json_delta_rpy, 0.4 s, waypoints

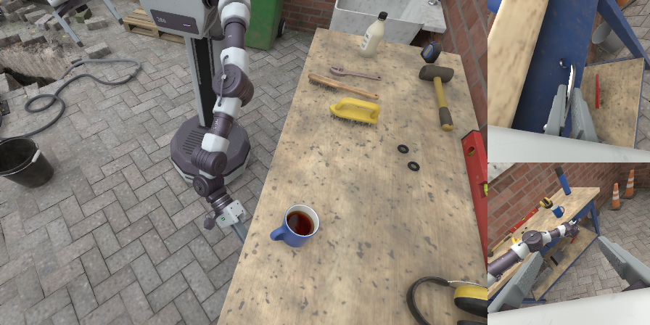R 462 -9 1197, 42 79 -46, 82 -54 -19, 104. L 741 503 794, 51 76 -41, 0 -47 -88, 11. Camera 939 534 1537, -53 -16 -83, -32 95 2

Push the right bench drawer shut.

{"right": {"position": {"x": 0.0, "y": 0.3, "z": 0.0}, "rotation": {"roll": 0.0, "pitch": 0.0, "yaw": 0.1}}, "left": {"position": {"x": -2.3, "y": 16.4, "z": -0.5}, "rotation": {"roll": 0.3, "pitch": 0.1, "yaw": 0.7}, "grip": 0.00}}
